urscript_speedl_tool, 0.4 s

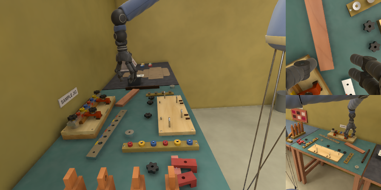R -131 263 997, 0 100 0, 84 -1 -55, 63, tips 0 -44 177, 15 42 178, -15 42 178. Camera 426, -3 36 93, 100 9 0

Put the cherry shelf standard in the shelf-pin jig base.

speedl(in_tool([0.083, -0.083, 0.120, -0.02, 0.00, -0.38]), a=5)
rq_move(148)
set_thumb([0.000, 0.000, 0.000])
set_index([0.000, 0.000, 0.000])
set_middle([0.000, 0.000, 0.000])
